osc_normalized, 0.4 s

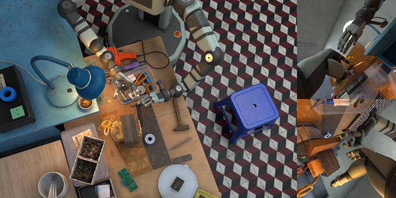R 603 174 214, 90 44 -1, -41 84 -35, 81, tips 13 -10 103, 18 89 104, 3 90 105, -11 90 102. L 577 235 136, 77 -56 -31, -25 18 -95, 14, tips 13 -21 104, 13 -58 105, 5 -37 62, -9 -33 55. Camera 975 417 1682, -27 -10 -96, -45 89 4

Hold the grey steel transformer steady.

[0.000, 0.000, 0.000, 0.000, 0.000, 0.000, -1.00, 0.000, 0.000, 0.000, 0.000, 0.000, 0.000, 0.000, 0.000, 0.000, 0.000, 0.000, 0.000, 0.000, 0.000, 0.000, 0.000, 0.000, 0.000, 0.79, 0.004, -0.039, -0.006, 0.005, 0.043, -0.006, 0.000, 0.000, 0.000, 0.000, -0.003, -0.006]
